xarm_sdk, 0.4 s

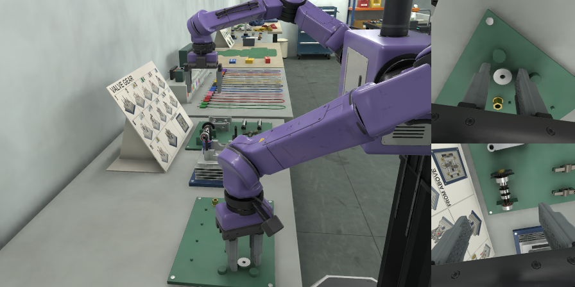R 555 -255 189, 0 0 -100, -100 3 0, 94. L 397 389 17, 0 0 -100, 92 39 0, 36. Base. Camera 379 941 496, 11 -91 -39, -99 -11 -3
right.set_servo_cartesian([554.7, -254.6, 189.1, -180.0, 0.1, -92.0])
right.set_gripper_position(850)
left.set_servo_cartesian([397.0, 388.9, 17.3, -179.8, -0.2, 113.1])
left.set_gripper_position(330)
base.move(0.0, 0.0, 0.0)

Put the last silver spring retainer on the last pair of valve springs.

right.set_servo_cartesian([554.8, -254.9, 188.7, -180.0, 0.1, -92.0])
left.set_servo_cartesian([396.7, 388.8, 16.2, -179.9, -0.1, 113.1])
left.set_gripper_position(194)
